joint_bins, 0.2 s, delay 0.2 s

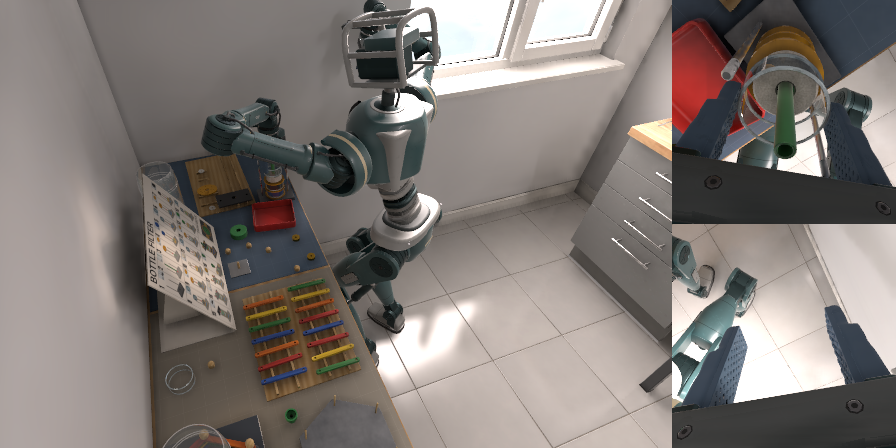R joints 118 72 -68 121 -57 115 20, 301 -288 340, 14 11 -98, 64 -77 0, 60. L joints 122 42 -118 123 -72 74 75, 365 156 143, 0 1 -100, 5 -100 -1, 63. Torso joints 332. Base. Camera -477 996 979, 41 -60 -69, -82 -57 2

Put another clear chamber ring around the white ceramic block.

128 128 128 128 128 128 128 138 125 127 126 128 124 125 130 135 128 128 128 128
